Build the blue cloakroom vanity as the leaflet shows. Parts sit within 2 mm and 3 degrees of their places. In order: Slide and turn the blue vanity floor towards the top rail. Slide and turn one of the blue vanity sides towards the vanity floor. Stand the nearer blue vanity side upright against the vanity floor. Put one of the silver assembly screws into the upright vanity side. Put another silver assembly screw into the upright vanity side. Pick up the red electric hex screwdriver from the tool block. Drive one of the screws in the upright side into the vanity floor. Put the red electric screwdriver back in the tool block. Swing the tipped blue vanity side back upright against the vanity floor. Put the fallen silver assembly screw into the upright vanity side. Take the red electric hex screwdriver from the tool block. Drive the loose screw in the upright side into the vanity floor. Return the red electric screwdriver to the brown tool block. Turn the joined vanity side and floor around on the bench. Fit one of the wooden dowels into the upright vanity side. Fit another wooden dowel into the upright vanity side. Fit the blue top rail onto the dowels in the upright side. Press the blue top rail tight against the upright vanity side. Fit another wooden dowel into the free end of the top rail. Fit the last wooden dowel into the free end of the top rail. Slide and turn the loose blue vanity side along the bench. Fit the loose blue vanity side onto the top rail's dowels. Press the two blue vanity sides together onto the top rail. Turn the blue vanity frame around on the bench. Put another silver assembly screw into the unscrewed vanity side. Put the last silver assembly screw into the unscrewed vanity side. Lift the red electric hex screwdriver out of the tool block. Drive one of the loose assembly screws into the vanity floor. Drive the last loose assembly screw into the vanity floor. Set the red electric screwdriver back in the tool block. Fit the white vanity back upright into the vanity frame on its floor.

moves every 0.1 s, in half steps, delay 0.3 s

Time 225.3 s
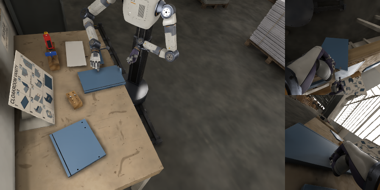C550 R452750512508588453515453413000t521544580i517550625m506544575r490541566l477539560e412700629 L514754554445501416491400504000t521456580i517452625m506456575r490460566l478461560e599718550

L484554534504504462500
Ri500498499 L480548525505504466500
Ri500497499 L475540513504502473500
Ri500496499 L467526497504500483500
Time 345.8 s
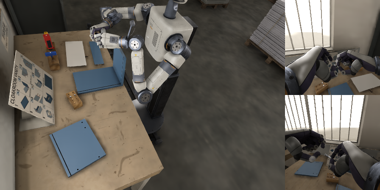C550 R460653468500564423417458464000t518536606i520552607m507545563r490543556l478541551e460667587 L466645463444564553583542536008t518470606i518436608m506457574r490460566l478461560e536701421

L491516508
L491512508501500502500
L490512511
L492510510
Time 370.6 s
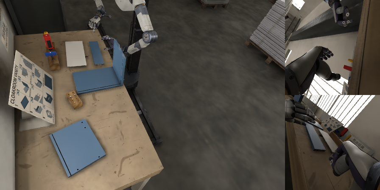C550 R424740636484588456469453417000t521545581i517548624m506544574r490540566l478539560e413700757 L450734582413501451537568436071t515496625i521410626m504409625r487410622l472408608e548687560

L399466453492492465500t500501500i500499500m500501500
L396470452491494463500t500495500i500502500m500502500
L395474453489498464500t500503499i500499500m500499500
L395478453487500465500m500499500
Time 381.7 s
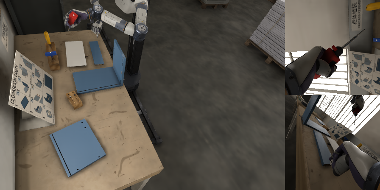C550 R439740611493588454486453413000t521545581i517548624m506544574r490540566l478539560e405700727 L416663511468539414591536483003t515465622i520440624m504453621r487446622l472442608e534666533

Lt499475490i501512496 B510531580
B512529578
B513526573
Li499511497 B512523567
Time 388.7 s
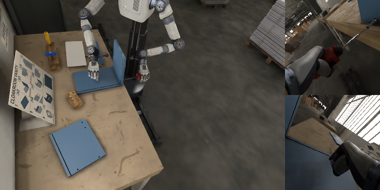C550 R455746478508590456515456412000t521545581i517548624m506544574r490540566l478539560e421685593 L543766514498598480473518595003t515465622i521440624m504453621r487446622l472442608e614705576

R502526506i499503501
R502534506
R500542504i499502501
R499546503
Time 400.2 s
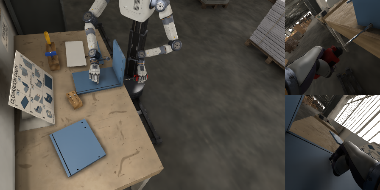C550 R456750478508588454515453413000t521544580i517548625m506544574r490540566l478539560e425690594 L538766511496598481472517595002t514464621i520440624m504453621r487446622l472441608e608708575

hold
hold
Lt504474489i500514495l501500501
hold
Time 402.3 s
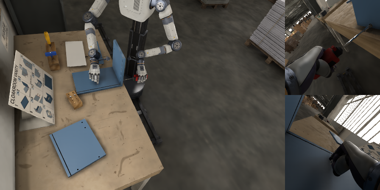C550 R456750478508588454514453413000t521544580i517549625m506544574r490540566l478539560e425690594 L537766511496598481472517595002t514464621i521441623m504453621r487446622l472441609e607708575

Ri503486494
Ri503486494
hold
Ri503486494
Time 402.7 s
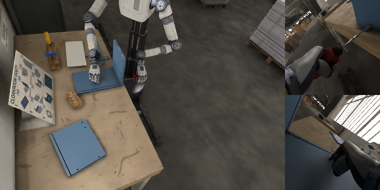C550 R456750478508588454514453413000t521544580i517547624m506544574r490540566l478539560e425690594 L537766511496598481472517595002t514464621i521441623m504453621r487446622l472441609e607708575

L485496488498504497500e494500487
Ri503487494 L484496486498506494500
L484494486
Ri503488494 L483496487
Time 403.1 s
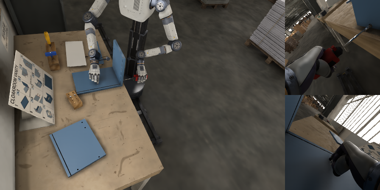C550 R456750478508588454514453413000t521544580i517547624m506544574r490540566l478539560e425690594 L537766511496598481472517595002t514464621i521441623m504453621r487446622l472441609e608708574

Ri503486494 L481496488498504497500
Ri503485493 L480498487
Ll501500500
L478496488
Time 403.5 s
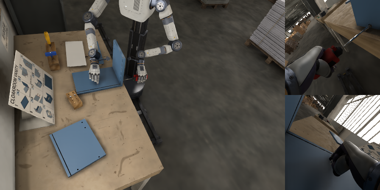C550 R456750478508588454515453413000t521544580i517549625m506544574r490540566l478539560e425690594 L537766510497598482474517595002t514464621i521441623m504453621r487446622l472441609e608708573

hold
L478496488
Ri503484493
hold
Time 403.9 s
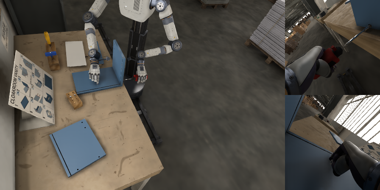C550 R456750478508588454514453413000t521544580i517549625m506544574r490540566l478539560e425691594 L537766510497598482474517595002t514464621i521441623m504453621r487446622l472440609e608708573

L479496490
hold
hold
hold
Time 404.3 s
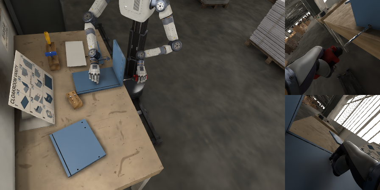C550 R456750478508588454514453413000t521544580i517549625m506544574r490540566l478539560e425691594 L537766509497598482474517595002t514464621i521441623m504453621r487446622l472440609e607708573

Ri504484493
hold
hold
hold
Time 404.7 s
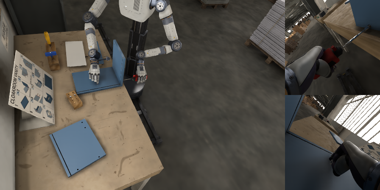C550 R456750478508588454514453413000t521544580i517549625m506544574r490540566l478539560e425691594 L536766509497598482474517595002t514464621i521441623m504453621r487446622l472440609e607708573

Ri504484493
L482498490
Ri504483493
hold
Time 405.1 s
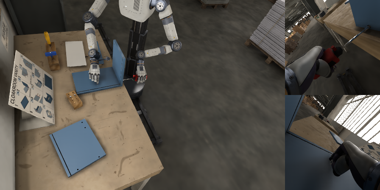C550 R456750478508588454514453413000t521544580i517548625m506544574r490540566l478539560e425690594 L536766509497598482474517595002t514464621i521441623m504453621r487446622l472440609e607708573

Ri504484493
Ri504484493
hold
Ri504485493 L484496489
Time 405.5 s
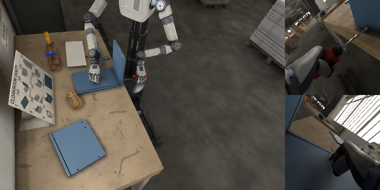C550 R456750478508588454514453413000t521544580i517547624m506544574r490540566l478539560e425690594 L536766509497598482474517595002t514464621i521441623m504453621r487446622l472440609e607708573

hold
Ri503486493
Ri504485493 L485498491
Ri504484492
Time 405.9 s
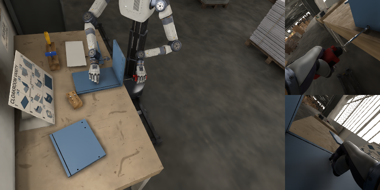C550 R456750478508588454514453413000t521544580i517548624m506544574r490540566l478539560e425690594 L536766509497598482474516595002t514464621i521441623m504453621r487446622l472440609e607708572

Ri504483492
hold
hold
Ri504483492
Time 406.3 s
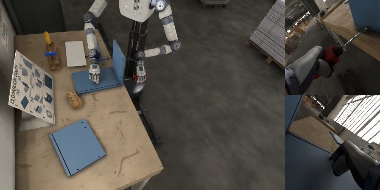C550 R456750478508588454514453413000t521544580i517548625m506544574r490540566l478539560e425690594 L535766509497598482474516595002t514464621i521441623m504453621r487446622l472440609e606708572

L485498491
L484498489
Ri504482492
L484496489
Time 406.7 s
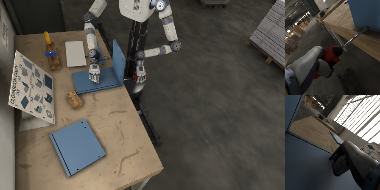C550 R456750478508588454514453413000t521544580i517548625m506544574r490540566l478539560e425690594 L535766509497598482475516595002t515464621i521441623m504453621r487446622l472440609e606708572

Ri504483492
Ri503485493 L484496489
L484498489
Ri504484493 L484498489
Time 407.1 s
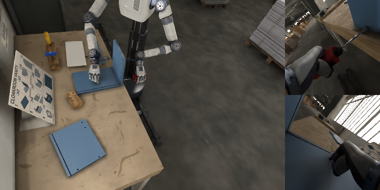C550 R456750478508588454514453413000t521544580i517547624m506544574r490540566l478539560e425690594 L535766509497598483474516595002t514464621i521441623m504453621r487446622l472440609e606709572

hold
L484496489
Ri503485493
hold
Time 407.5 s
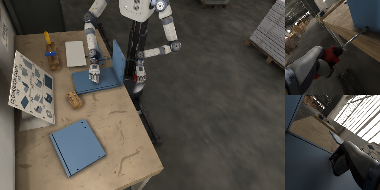C550 R456750478508588454514453413000t521544580i517548625m506544574r490540566l478539560e425690594 L535766509496598483474516595002t514464621i521441623m504453621r487446622l472440609e606709572

Ri503485493
Ri504484492
Ri504483492
hold
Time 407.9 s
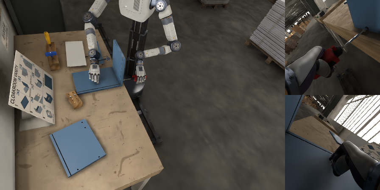C550 R456750478508588454514453413000t521544580i517548625m506544574r490540566l478539560e425690594 L534766509496598483475516595002t514464621i521441623m504453621r487446622l472440609e605709572

Ri504482492
L485498491
Ri504483492
L484498489
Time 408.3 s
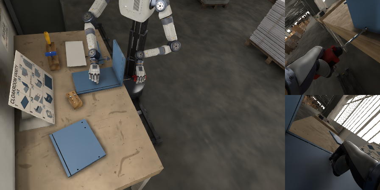C550 R456750478508588454514453413000t521544580i517548625m506544574r490540566l478539560e425690594 L534766509496598483475516595002t514465621i521441623m504453621r487446622l472440609e605709572

Ri503485493
Ri504484493 L484496489
L484496489
hold
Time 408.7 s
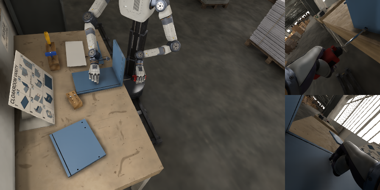C550 R456750478508588454514453413000t521544580i517548625m506544574r490540566l478539560e425690594 L534766509496598483474516595002t514465621i521441623m504453621r487446622l472440609e605709572

Ri503485493 L484498489
L482496490
L482496490
Ri504484492
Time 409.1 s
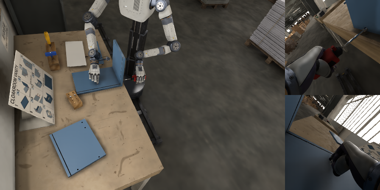C550 R456750478508588454514453413000t521544580i517547624m506544574r490540566l478539560e425690594 L534766508496598483474516595002t514465621i521441623m504453621r487446622l472440609e605709572

hold
Ri504482492
hold
hold
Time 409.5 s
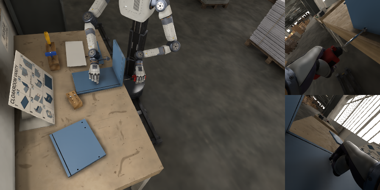C550 R456750478508588454514453413000t521544580i517548625m506544574r490540566l478539560e425690594 L533766508496598483474515595002t514465621i521441623m504453621r487446622l472440609e604709572

Ri503485493
Ri504484493
Ri503485493
L485498488
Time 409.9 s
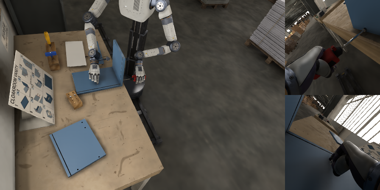C550 R456750478508588454514453413000t521544580i517547624m506544574r490540566l478539560e425690594 L533766508496599483474515595002t514465621i521441623m504453621r487446622l472440609e604709572

hold
L484498489
hold
Ri504484492 L484496489
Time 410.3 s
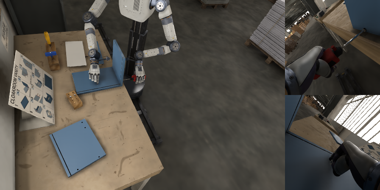C550 R456750478508588454514453413000t521544580i517548625m506544574r490540566l478539560e425690594 L533766508496599483474515595002t514465621i521441623m504453621r487446622l472440609e604709572

L484496489
hold
Ri504482492 L484498489
hold
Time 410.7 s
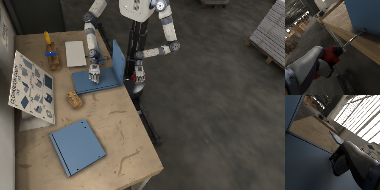C550 R456750478508588454514453413000t521544580i517548625m506544574r490540566l478539560e425690594 L533766508496599483475515595002t514465621i521441623m504453621r487446622l472440609e604709571

L482496490
Ri504484493
Ri503485493
hold
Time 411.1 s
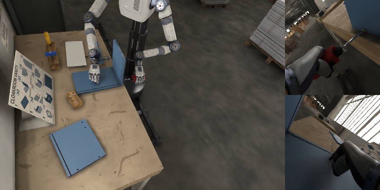C550 R456750478508588454514453413000t521544580i517548624m506544574r490540566l478539560e425690594 L533766508496599483475515596002t514465621i521442623m504453621r487446622l472440609e604710571

hold
Ri504484492
hold
Ri504483492
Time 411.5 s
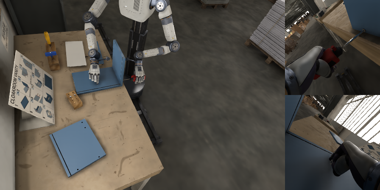C550 R456750478508588454514453413000t521544580i517548625m506544574r490540566l478539560e425690594 L532766508496599483474515595002t514465621i521441623m504453621r487446622l472440609e603710571

hold
Ri504482492
L486498490
Ri504483492
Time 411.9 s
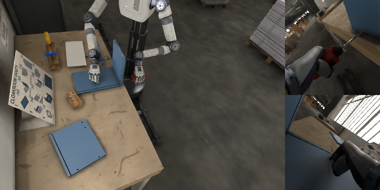C550 R456750478508588454514453413000t521544580i517548625m506544574r490540566l478539560e425690594 L532766508496599484474515596002t514465621i521441623m504453621r487446622l472440609e603710571

Ri503485493
Ri503485493
Ri504484493 L489496490494502494500
L492498491
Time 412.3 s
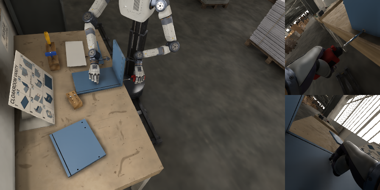C550 R456750478508588454514453413000t521544580i517548624m506544574r490540566l478539560e425690594 L532766508496599484474514596002t515465621i521442623m504453621r487446622l472440609e603710571

L497498492495502496500
L498500494496502498500
Ri504484493 L501500494496500498500
L501500494496500498500t502474490l499501500
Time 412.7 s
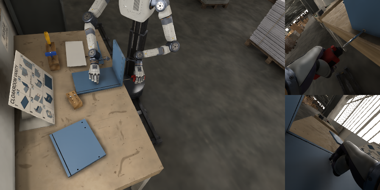C550 R456750478508588454514453413000t521544580i517547624m506544574r490540566l478539560e425690594 L532766508495599485474513596002t515465621i521442623m504453621r487446622l472440609e604709571

L501500494497500499500
L502500496497500499500
Ri503485493 L505500497498500501500
L509502499
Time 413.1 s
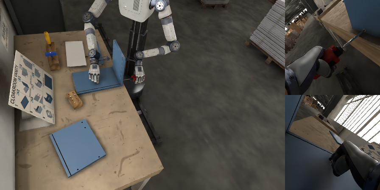C550 R456750478508588454514453413000t521544580i517547624m506544574r490540566l478539560e425690594 L532766508495599487474511596002t515465621i521442623m504453621r487446622l472440609e604709571

Ri503486494 L512502500497500499500
R497550507i503485493 L514502500
L517502501
Ri503486493
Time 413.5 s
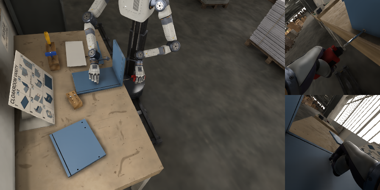C550 R456750478508588454515453413000t521544580i517547624m506544574r490540566l478539560e425690594 L532766509495599488475510596002t516464621i521441623m504453621r487446622l472440609e605709571

Lt500474489l501502500
L505502497
Ri503485492
Ri503486493 L496504493498500501500
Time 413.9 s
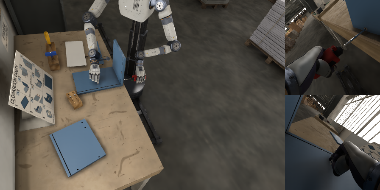C550 R457750478508588454515453413000t521544580i517547624m506544574r490540566l478539560e425690594 L535766509495599487474511596001t515464621i521441623m504453621r487446622l472440609e606708572

hold
Ri503487494
hold
hold
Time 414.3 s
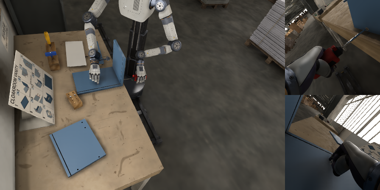C550 R457750478509588454515453413000t521544580i517547624m506544574r490540566l478539560e425690594 L535766509494599486474512596001t515464621i521441623m504453621r487446622l472440609e607708572

hold
Ri503486494 L497504495
Lt500475490l502503499
hold
Ri502488495
hold
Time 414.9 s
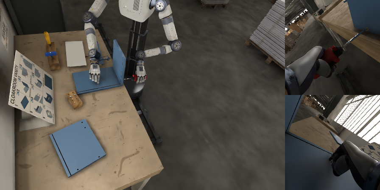C550 R457750478509588454515453413000t521544580i517547624m506544574r490540566l478539560e425690594 L535766509494599486474512596001t515464621i521441623m504453621r487446622l472440609e607708573

L498502497l501501500
R499544506i499488495 L501502509
R502536506 L502502525e510496508
R505524504 L488502545
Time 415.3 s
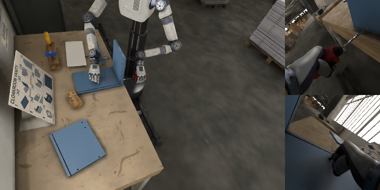C550 R456750478508588454514453413000t521544580i521547624m506544574r490540566l478539560e425690594 L535766509494599486474512596002t515464621i521441623m504453621r487446622l472440609e607708573

R507510503 L473502562
R507492503 L464504575
R503478508i498491495 L466500576
R486470530e452480518 L467498578
